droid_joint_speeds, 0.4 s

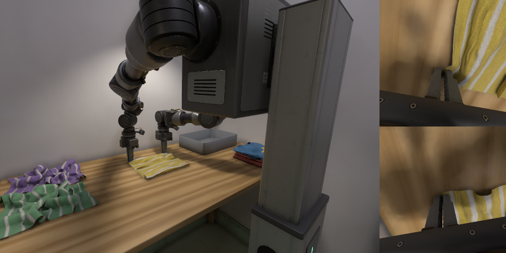R joints 41 -12 -13 49 13 -92 94, 625 -103 14, -3 0 -100, -100 0 3, 4. L joints 76 -7 -128 33 -57 22 50, 622 109 14, -3 0 -100, -100 0 3, 8. Torso joints 826. Base. Camera -259 496 391, 73 -66 -21, -67 -74 2

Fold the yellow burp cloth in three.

[-0.01, 0.00, -0.01, 0.03, 0.00, -0.01, 0.00, 0.94, 0.01, 0.02, 0.02, 0.04, -0.01, -0.03, 0.01, 0.94, 0.000, 0.000, 0.000, 0.000]
